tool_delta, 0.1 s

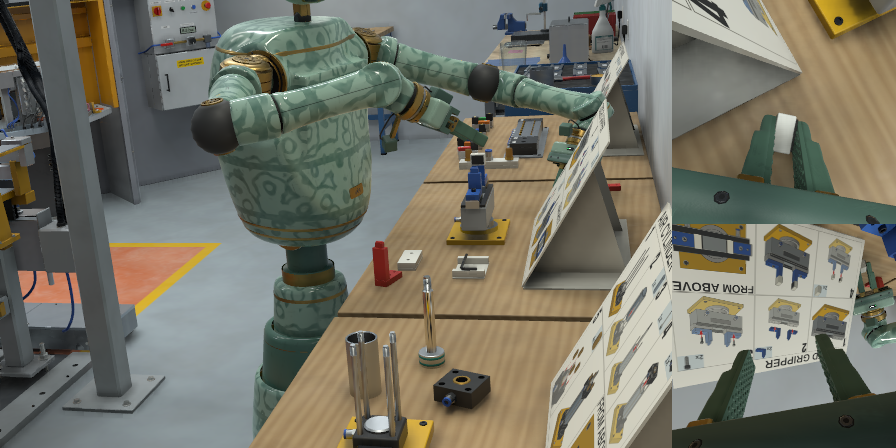R 218 348 1680, 78 56 29, -35 0 94, 55. L 451 569 2006, -43 84 -31, -58 1 82, 16. Base. Camera 610, -2 28 96, 100 9 0

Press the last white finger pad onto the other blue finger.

R500500500 L520500468499501501484 B500500500
